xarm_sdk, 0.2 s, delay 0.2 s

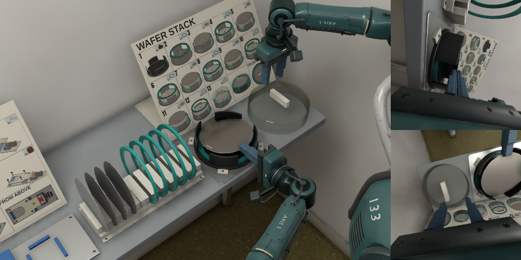R 535 -333 1041, 1 1 -100, 24 97 1, 44. L 495 -147 939, 96 -25 -12, 11 -3 99, 0. Base. Camera 83 564 1920, 42 -52 -74, -79 -61 -2
right.set_servo_cartesian([535.4, -333.2, 1041.1, 179.5, 0.4, 166.4])
right.set_gripper_position(339)
left.set_servo_cartesian([494.8, -146.7, 938.9, 96.8, -0.2, 75.4])
left.set_gripper_position(0)
base.move(0.0, 0.0, 0.0)

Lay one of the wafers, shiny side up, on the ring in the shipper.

left.set_servo_cartesian([495.0, -146.5, 920.0, 96.9, -0.1, 75.4])
